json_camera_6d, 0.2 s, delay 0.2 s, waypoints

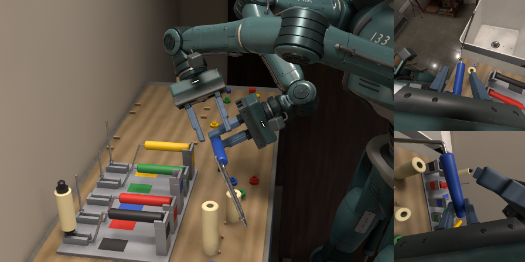R 44 20 1165, -89 44 13, -44 -77 -46, 23. L 36 0 1095, 33 93 -18, -93 35 10, 48. Base. Camera 807, -2 -88 -48
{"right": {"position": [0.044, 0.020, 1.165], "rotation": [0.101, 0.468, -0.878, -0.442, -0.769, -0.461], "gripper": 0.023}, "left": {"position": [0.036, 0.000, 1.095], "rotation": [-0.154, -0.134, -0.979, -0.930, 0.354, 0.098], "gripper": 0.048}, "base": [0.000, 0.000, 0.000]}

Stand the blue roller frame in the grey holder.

{"right": {"position": [0.044, 0.020, 1.166], "rotation": [0.099, 0.467, -0.879, -0.454, -0.765, -0.457], "gripper": 0.000}, "left": {"position": [0.040, 0.021, 1.098], "rotation": [-0.158, -0.135, -0.978, -0.930, 0.353, 0.101], "gripper": 0.048}, "base": [0.000, 0.000, 0.000]}
